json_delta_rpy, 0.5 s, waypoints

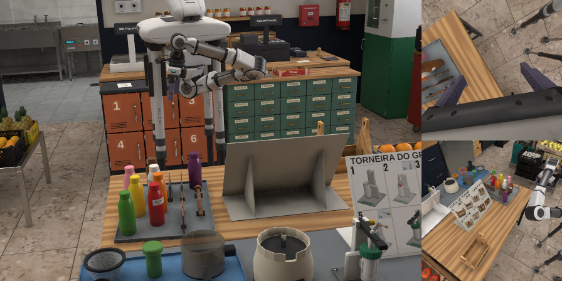R 494 -122 314, -3 -15 -99, -94 33 -3, 110. Base. Camera 2458 -358 776, -93 18 -33, 21 98 -4

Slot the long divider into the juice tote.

{"base": {"forward": 24.9, "left": -7.5, "turn_left": 0.0}}
